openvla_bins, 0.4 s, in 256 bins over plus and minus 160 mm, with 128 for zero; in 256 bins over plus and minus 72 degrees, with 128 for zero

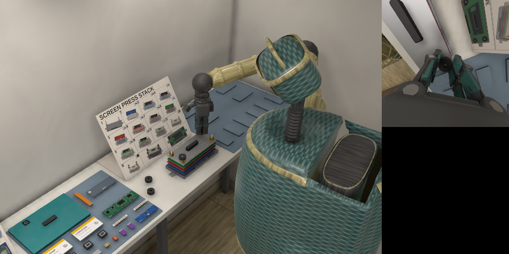R 46 4 2024, 0 81 59, -14 -58 80, 29. Base. Camera 1306, 1 -81 -59

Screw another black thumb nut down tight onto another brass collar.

128 128 128 129 190 174 38 128 128 128
